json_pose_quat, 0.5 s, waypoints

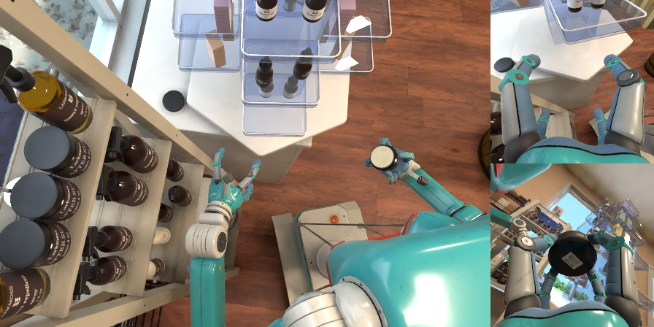R 303 -27 946, 6 61 79, 99 -11 1, 60, tips 0 -36 122, 37 0 122, 0 37 122, -36 0 122. L 338 362 967, 75 -41 -52, -3 -80 59, 116, tips 0 65 123, 65 0 123, 0 -65 123, -65 0 123. Camera 173 369 1784, 21 -4 -98, -18 -98 0
{"right": {"position": [0.303, -0.027, 0.946], "rotation": [0.631, -0.240, -0.218, -0.705], "gripper": 0.060, "thumb": [0.000, -0.036, 0.122], "index": [0.037, 0.000, 0.122], "middle": [0.000, 0.037, 0.122], "ring": [-0.036, 0.000, 0.122]}, "left": {"position": [0.338, 0.362, 0.967], "rotation": [0.291, 0.865, 0.116, 0.392], "gripper": 0.116, "thumb": [0.000, 0.065, 0.123], "index": [0.065, 0.000, 0.123], "middle": [0.000, -0.065, 0.123], "ring": [-0.065, 0.000, 0.123]}}

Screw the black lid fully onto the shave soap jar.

{"right": {"position": [0.292, -0.055, 0.934], "rotation": [0.631, -0.236, -0.222, -0.705], "gripper": 0.045, "thumb": [0.000, -0.003, 0.106], "index": [-0.010, 0.000, 0.096], "middle": [0.000, -0.009, 0.096], "ring": [0.009, 0.000, 0.096]}, "left": {"position": [0.393, 0.405, 0.946], "rotation": [0.235, 0.864, 0.288, 0.340]}}
